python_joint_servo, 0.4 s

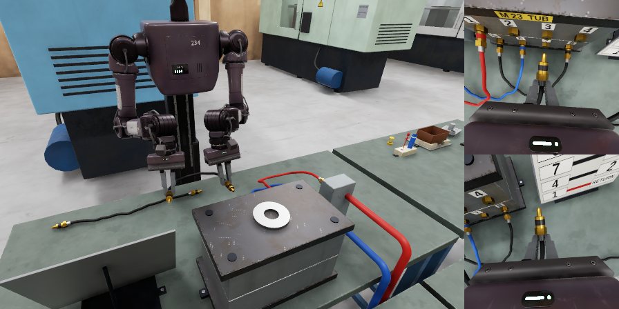R joints 3 9 -13 113 -6 -95 32, 504 -184 1066, 35 -8 -93, -20 -98 1, 13. L joints 20 -4 -29 92 -21 -100 51, 522 3 1065, 26 4 -96, 1 -100 -4, 13. Torso joints 933. Base. Camera 1181 -267 1586, -79 35 -51, 40 92 1
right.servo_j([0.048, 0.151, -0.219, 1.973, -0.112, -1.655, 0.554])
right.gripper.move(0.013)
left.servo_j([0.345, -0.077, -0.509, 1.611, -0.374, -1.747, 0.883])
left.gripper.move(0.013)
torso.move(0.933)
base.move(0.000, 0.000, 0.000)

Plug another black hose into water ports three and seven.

right.gripper.move(0.000)
left.servo_j([0.353, -0.076, -0.489, 1.445, -0.360, -1.611, 0.860])
left.gripper.move(0.000)
